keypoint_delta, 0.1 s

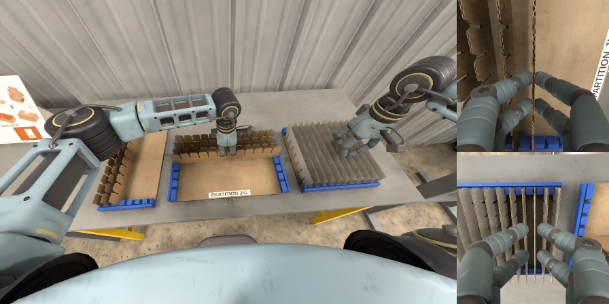R 354 391 266, 0 100 -1, -100 -1 -8, 9, tips 19 -12 131, 19 13 131, -19 13 131, -19 -13 131. L -7 500 327, 0 100 0, 8 0 -100, 0, tips 19 7 130, 19 -6 130, -19 -6 130, -19 7 130. Base. Head -4 57. Camera 593, 0 84 54, 100 0 0

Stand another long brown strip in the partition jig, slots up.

R500500500t500501500i500500500m500500500r500500500 L500515500t500490495i500517491m500517491r500483491 B500500500
